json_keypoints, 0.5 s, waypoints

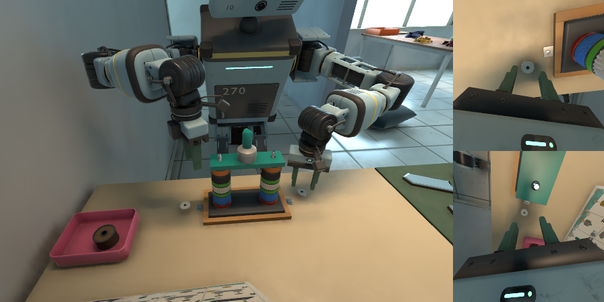R 546 -189 188, 0 -1 -100, 88 47 0, 44. L 508 131 50, 1 0 -100, -36 -93 -1, 44. Base. Camera 996 -117 511, -83 3 -56, 5 100 -2
{"right": {"points": [545.9, -188.1, 308.0, 517.8, -203.8, 188.1, 574.3, -173.9, 188.0]}, "left": {"points": [507.7, 130.8, 169.9, 497.0, 101.4, 49.7, 520.0, 161.3, 50.1]}, "base": [0.0, 0.0, 0.000]}

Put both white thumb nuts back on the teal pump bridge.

{"right": {"points": [541.6, -230.6, 172.8, 520.7, -256.7, 53.2, 561.0, -207.1, 52.4]}, "left": {"points": [507.7, 130.8, 169.9, 497.0, 101.5, 49.6, 519.9, 161.3, 50.1]}}
